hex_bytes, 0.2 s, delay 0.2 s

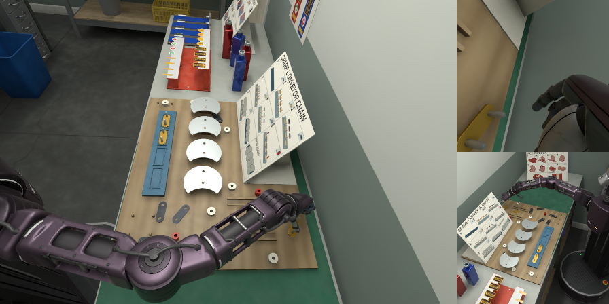R 278 622 265, 52 81 -27, 47 0 88, 44, tips 13 1 105, 13 78 105, 5 37 63, -8 34 55, -18 33 50. Base. Camera 1527, 8 78 61, 99 -11 0

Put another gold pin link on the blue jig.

86D80189880080080073B800800800800800800800800800800800800800800800800800800
